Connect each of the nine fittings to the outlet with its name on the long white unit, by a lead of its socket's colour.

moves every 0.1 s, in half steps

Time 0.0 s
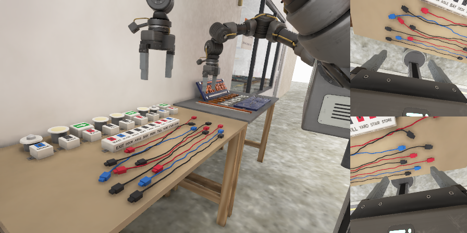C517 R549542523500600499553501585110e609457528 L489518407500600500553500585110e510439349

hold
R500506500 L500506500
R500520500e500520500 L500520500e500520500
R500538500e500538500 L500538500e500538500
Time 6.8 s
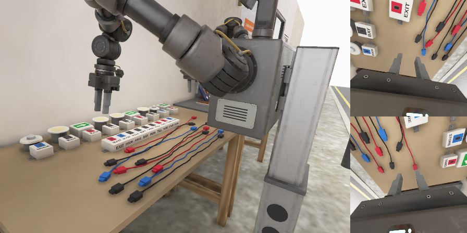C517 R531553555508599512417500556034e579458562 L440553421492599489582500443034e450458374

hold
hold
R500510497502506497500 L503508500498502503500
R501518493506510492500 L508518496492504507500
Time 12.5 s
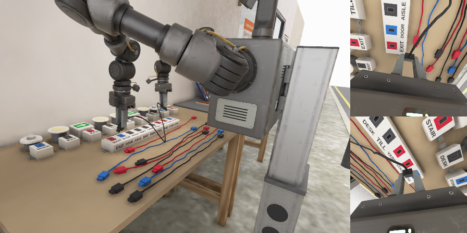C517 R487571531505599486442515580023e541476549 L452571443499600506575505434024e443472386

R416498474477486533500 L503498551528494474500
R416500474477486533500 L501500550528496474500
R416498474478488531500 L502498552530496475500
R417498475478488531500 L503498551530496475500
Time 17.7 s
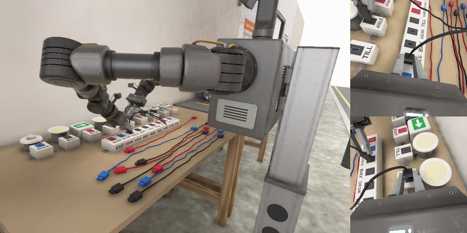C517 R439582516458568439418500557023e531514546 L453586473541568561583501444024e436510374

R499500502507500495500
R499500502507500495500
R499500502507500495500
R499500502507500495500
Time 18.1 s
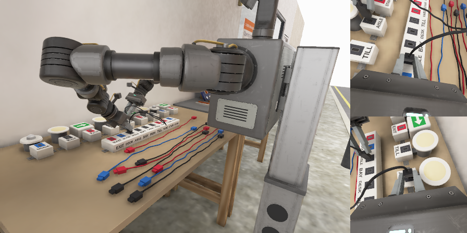C517 R439582516460572442418500557023e530511544 L453586473541568561583501444024e436510374

R499502502507500495500
R499506502505500497500
R499512502
R499522502
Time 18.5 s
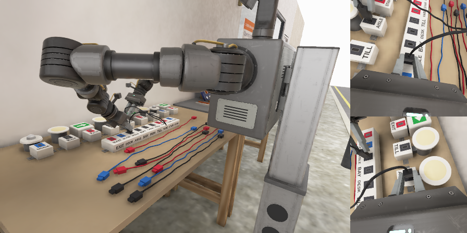C517 R439584516462574444418500557023e528510542 L453586473541568561583501444024e436510374

R499526502
R500522500
R500518500501500498500
hold
hold
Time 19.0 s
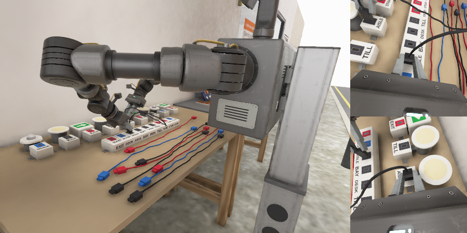C517 R439585517461573444418499557023e529512542 L453586473540569561583501444024e436510374

R500526500 L503524500496502499500
R500536500502500497500 L503532500e500502516
R500538500504500495500 L503534500494500501500e499506514
R498536499 L503534500493500499500
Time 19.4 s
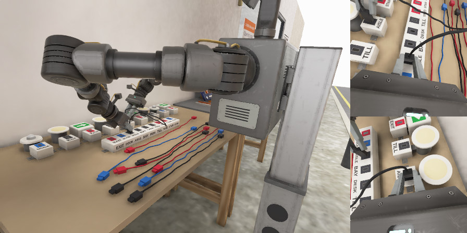C517 R439585517460573445418498557023e528513542 L453586473539569561583502444024e436509375

hold
hold
hold
hold
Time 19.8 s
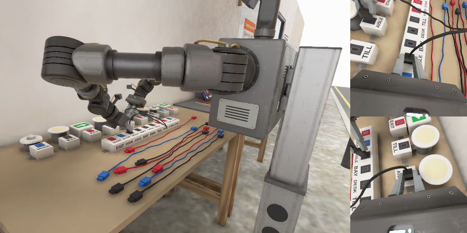C517 R439585517460573445418498557023e528513542 L453586473540569561583502444024e436510375

hold
hold
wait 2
R498536499506500492500
R497536498509500489500
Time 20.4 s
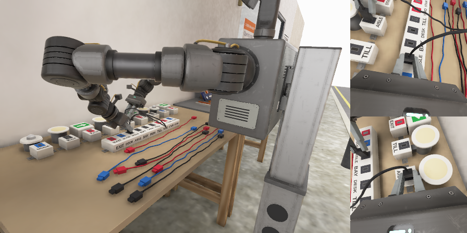C517 R439585517460573445418498557023e528513542 L453587473539569561583502444024e436510375

hold
R498538499506500492500
R498538499501500496500
R500538500497500498500
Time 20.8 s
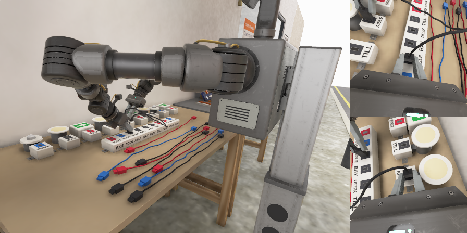C517 R439586517461574445418499557023e528513542 L453587473539569561583502444024e436510375

R500538500496500499500
hold
R498530499505500494500
R497530498509500492500
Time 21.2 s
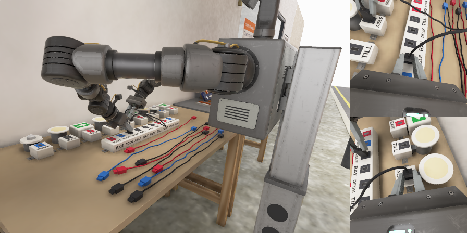C517 R439586517459571443418499557023e529515543 L453587473540569561583502444024e436510375

R497530498509500492500
hold
hold
R498514496 L501512498
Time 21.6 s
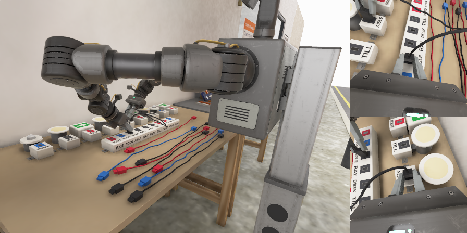C517 R439586517460572444418499557023e528514542 L453587473540569561583502444024e436510375

R500502497504500495500 L501502498497502498500
R500498497 L501500498
hold
hold
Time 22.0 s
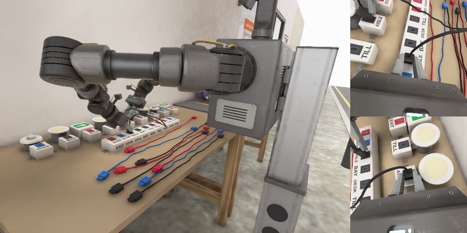C517 R439586517461573444418500557023e529513543 L453587473540569560583501444024e436509374

hold
hold
L502498497
L502500497500500497500
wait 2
R500498497503498500511 L502500497498500499511
hold
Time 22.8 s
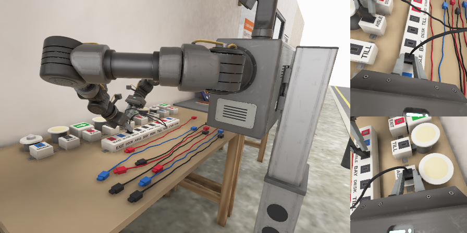C517 R439586517461573444418500557024e529513543 L453587473540569560583500444024e436509375

hold
hold
hold
hold
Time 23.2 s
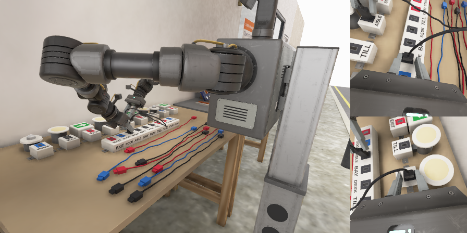C517 R439586516462574444417500556034e528512542 L453587472541570559583500444035e436509375

R503492505 L498490496
R507472511 L493474489
R513450516502502497500 L489452481499500502500
R519432518507502495500 L490434474495500503500
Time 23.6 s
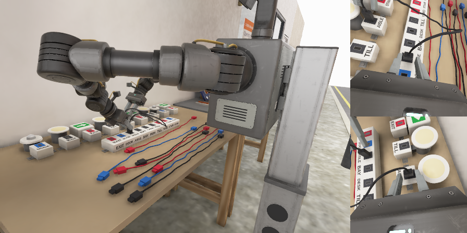C517 R440581518462574445418500557034e530508544 L452582471541570559583500444035e436506372

R522420515513500490500 L496418473487500510500e507424488
R525412507522500485500 L506410477478500515500
R532416502529500480500 L513414480468502521500
R544426509534500476500 L513424480466502524500
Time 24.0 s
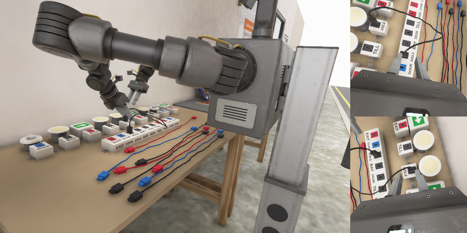C517 R445565520469584456418500557034e531491543 L452566466534580549583500444035e438490371

R560448525534500476500e506404469 L513444480466500524500
R577468541533500478500e520414485 L513468480467500522500
R593486556531500477500 L513486477465500521500
R603498567530500478500e536454516 L512500479465500521500
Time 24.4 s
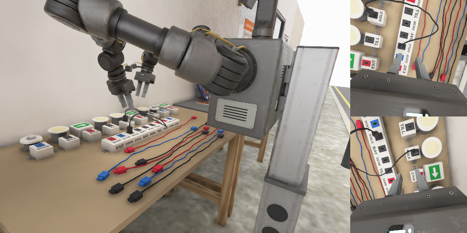C517 R459557527483596476418500557034e535474540 L455558462520593529583500444035e442475381

R604506568529500480500e537468521 L512504479468500521500e526452567
R607506568529500480500e537476527 L510508477468500521500
R606504566529500480500e534482527 L509504476470500522500
R609504566530498478500e533490529 L509506476468500521500
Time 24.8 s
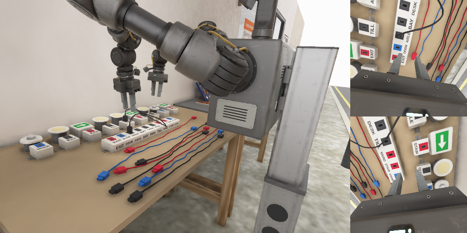C517 R479558540496600495418499557034e543468546 L457559457506599509583500444035e447466393

R606506566529498477500 L510504477468502521500
R606506569530500478500 L510506477468502521500
R606510569530500478500 L510510477469500523500
R606518566530500478500 L509518476467500522500
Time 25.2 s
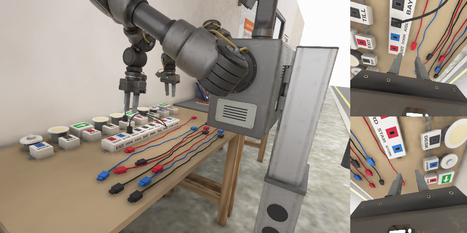C517 R498559551508599513418499557034e549466550 L458560453494599490582500443035e454461408

R601528563530500478500e509492502 L510528477467500522500
R597540562530500478500e497502498 L507540478467500522500
R592550558531500477500 L508552481467500522500e547530604
R587562554531500477500 L506562479467500522500e558538610
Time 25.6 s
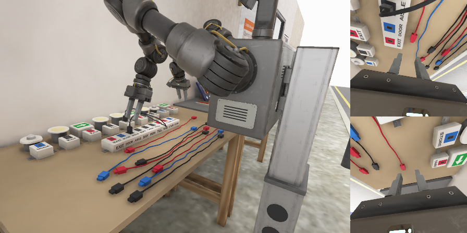C517 R517565564522592533417500557034e550466551 L460566449479593469583500444035e462465427

R580570551532500479500 L507568482468500521500e558554607
R574574549529500480500 L508574483470500522500
R564568541527500483500 L507570485472500519500
R548554530521500486500 L504556488479500514500
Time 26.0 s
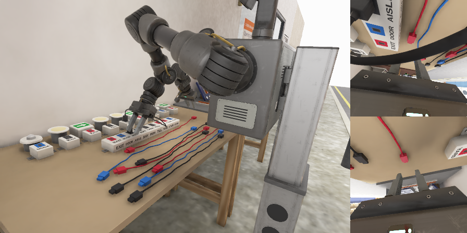C517 R535581575536578552418500557034e543479552 L462581445465578448583500444035e472478446

R529534518515500491500 L502534491487500510500
R512514507 L501514496
hold
L501500498
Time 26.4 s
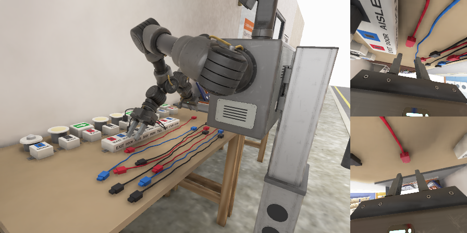C517 R538585577539573557418500557034e541485552 L462585444462573444583500444035e475485451

hold
hold
R501516498498498499500 L497518500500504500500
R501534498497496500500 L497534500500510500500
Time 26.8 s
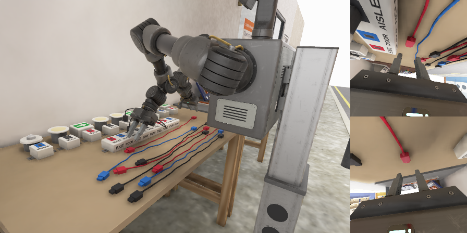C517 R538586577539573556417500556034e541485552 L462586444461573444582500443035e474485451

R503548500499494502500 L498546499498510499500
R499548502 L499548502500508500500
R500544500500498500500 L498544499
R498534499 L500536500
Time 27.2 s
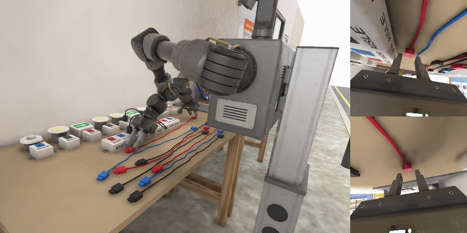C517 R539594577537573557416500554034e540493553 L461595444458573446579500439035e475493453

R500520497 L500520500
L500508500
hold
R502498501500500500466 L501500498500500500466
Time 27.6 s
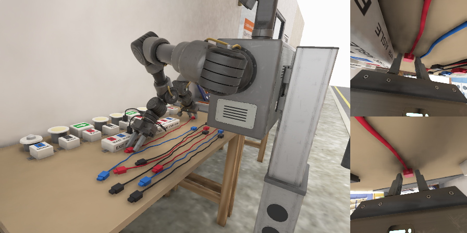C517 R539598577537573557416500554034e539495553 L461598444458573446579500439035e475496454

hold
R500500500
hold
hold
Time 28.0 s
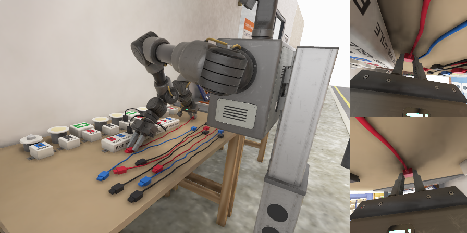C517 R539598577537573557416500554023e539495553 L461598444458573446579500439024e475496454

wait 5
L499498502
hold
hold
hold
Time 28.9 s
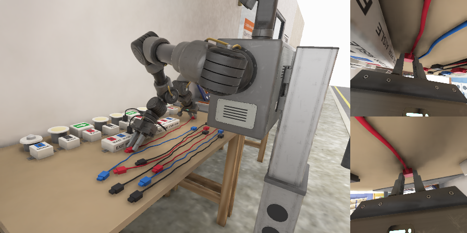C517 R539598577537573557416500554023e539495553 L461598444458573446579500439024e475496454

R498478496 L500478503
R493454492496500502500 L503454510502500497500e502450491
R487428484488500508500 L500430526513498490500e491418473
R480418474478500515500 L499418543524498483500
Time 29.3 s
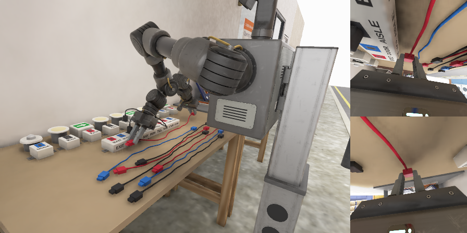C517 R537588575534577553416500554023e542488554 L461589447461577450579500439024e474488452

R475416470468500521500 L496416556530498478500
R469420468464502523500 L495420560533500475500
R469424468464502523500 L496422563536498475500
R468426469464502523500 L496424563536498475500
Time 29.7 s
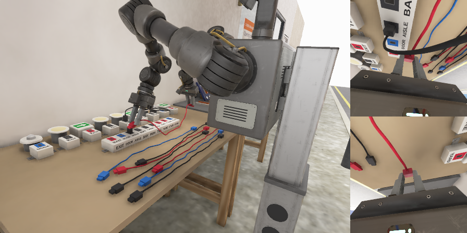C517 R531572569521592534416500555023e558472560 L461573459476592469580501440024e468470438

R468428467464500523500 L495428565534498476500
R465432464464500523500 L495432567534500476500
R463442460464500523500 L494442575534500476500e477476446
R461454459464502523500 L493452579534498473500e477490459
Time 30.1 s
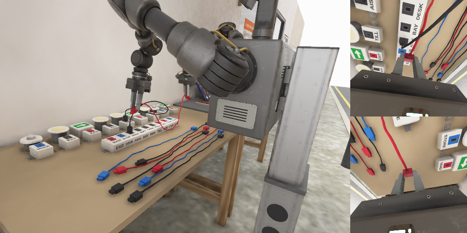C517 R524560561506599510416500554023e573465564 L460560473492599491580501440024e462462425

R455466457463502524500 L491464585534498473500
R452474454463500524500 L489472591536498475500
R449484449464500523500e528544530 L491484598534498476500
R448490446464500523500e522548527 L490492602536498475500
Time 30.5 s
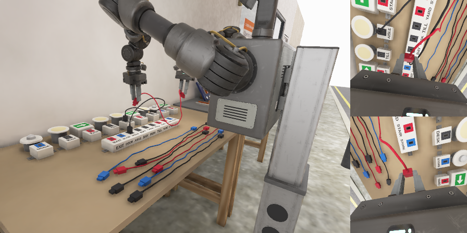C517 R516555553492599489416500555023e580468568 L458555489507599511581500442024e458465421

R448496446464502523500 L491496605536500475500
R446496446463502524500 L489498607536498475500
R446496446463502524500 L491496605534498476500
R447496445463500524500 L492498606536498477500
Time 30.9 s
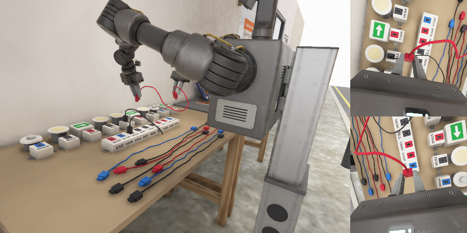C517 R505554543477591466417500556023e583478573 L456554510524591533582500442024e454477424

R447496445466500524500 L492496606537498476500
R447500445466500524500 L491500605536498475500
R450518447466502524500e499564514 L490518599533498475500
R456544455468502521500 L493546589529498480500
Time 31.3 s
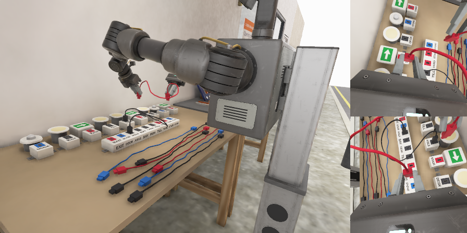C517 R494555531463574444417500556023e583489576 L454556532539574555582499443024e455491432

R472578470479502514500 L497580559520498488500
R487602484489500507500 L499604530511498493500
R497596495 L501598508
R500574497 L503574500
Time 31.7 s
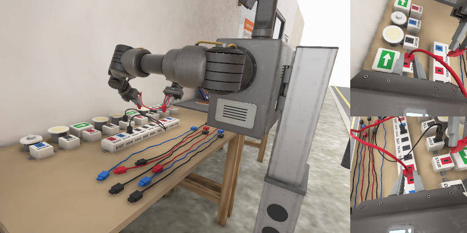C517 R491572529459568439417500556023e581503577 L453573538542568560582499443024e458509438

R501540498 L502538497
L502514497
hold
hold
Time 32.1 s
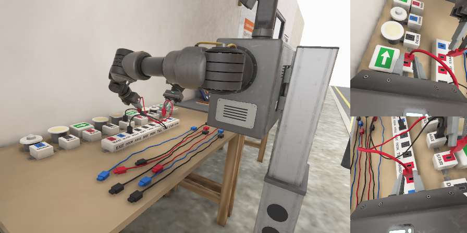C517 R491576529459568440417500556023e580506577 L454576538541569560583500444024e458512439

L500500500
L500502500
R501512498 L500512500
R500526500e493508499 L500524500
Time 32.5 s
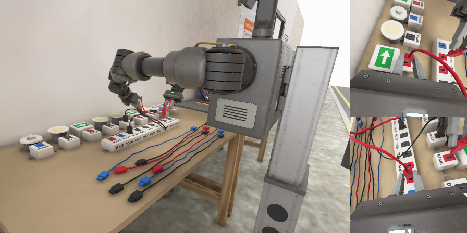C517 R491576529459568440417500556023e580506577 L453577538541569560583500444024e458513439

R502536501 L500532500
R500532503 L499532502
R502526501 L500526500500500503500
R501520498 L501520498
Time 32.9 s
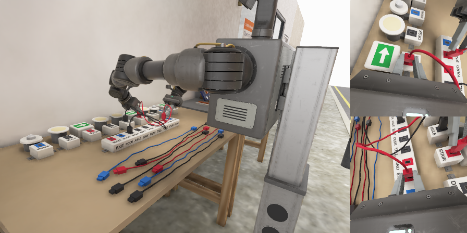C517 R491583529459568439417500556023e578509577 L453584538541569560582500443024e460517441

R501520498 L501518498
R501524498 L498522499
R500528500 L498524499
hold
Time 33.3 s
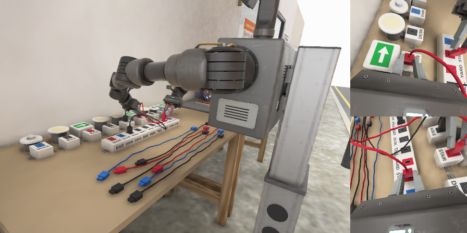C517 R491583529458567439417499556023e579510577 L454585538540568561583502444024e461519441

hold
hold
R500526497
R500514497
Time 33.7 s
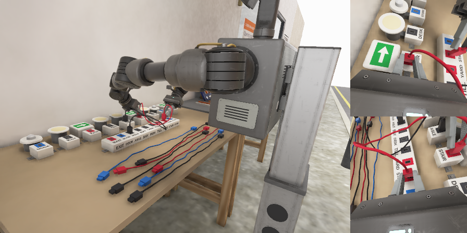C517 R491583529458567439417499556023e579511577 L454585538540568561583502444024e460519441

R500502497
R498496499500500497500
R498494499496500502500 L498516499496500499500
R499494502492500504500
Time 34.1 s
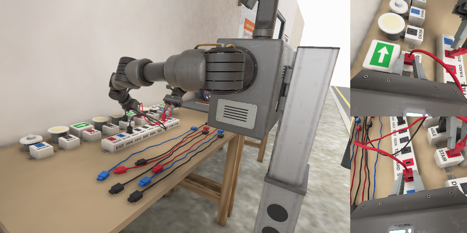C517 R491582529458567438417500556023e579510577 L453585538542567561582501443024e461519441

R499498502492500504500
R497504500495500503500
R497510500496500502500
R497520500
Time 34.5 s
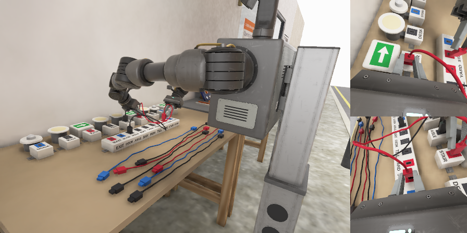C517 R491583529457563436417500556023e580512577 L453585538542568561582500443024e461519441

R499526502
R499526502
hold
R497526500
hold
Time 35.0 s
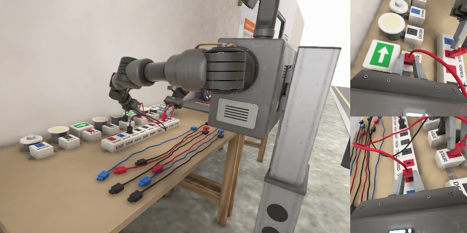C517 R491583529456561434417500556023e581514577 L454585538541568561582501443024e461519441

hold
R497514500
R497502500
R497496500507502495500
R497494500507500495500e491478498
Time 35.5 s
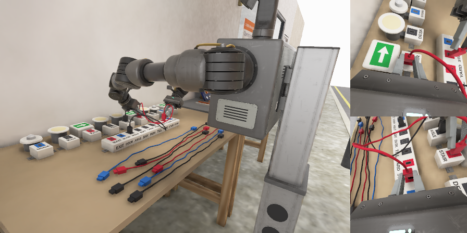C517 R491583529457564437418500557023e580513577 L453585538542567561582500443024e461519441

R499494502507500495500
R499498502507500495500
R498500503507500495500
R498502503507500495500
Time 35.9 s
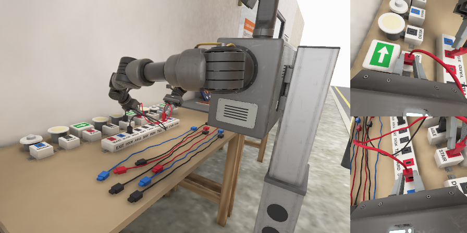C517 R491582529459568439417500556023e579509577 L454585538542568561582500443024e461519441

R498502503507500495500
R499500502507500495500
R497500500507500495500
R499502502507500495500
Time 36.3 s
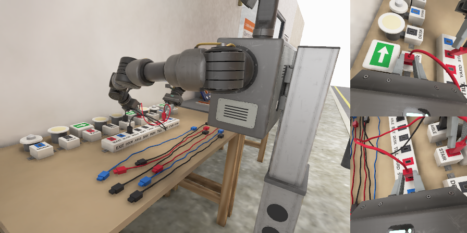C517 R491582529461572442417500556023e577507576 L453585538542568561582500443024e461519441

R499508502505500497500
R498512503
R497522500
R496526502
